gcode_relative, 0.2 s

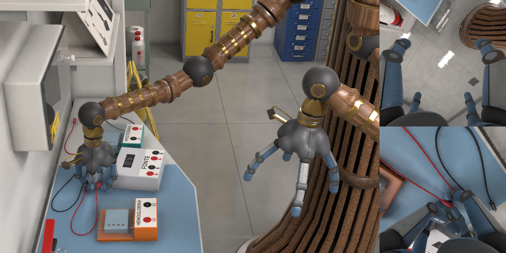R 822 -15 22, -1 -4 -100, -27 -96 4, 0, tips 0 34 121, 20 0 179, 0 45 179, -20 0 179. L 372 455 318, 9 -5 -99, -31 -95 2, 195, tips 0 110 179, 110 0 179, 0 -110 179, -110 0 179. Base. Camera 927 1428 1127, -24 -82 -52, -97 26 3

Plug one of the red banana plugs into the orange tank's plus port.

G4 P0
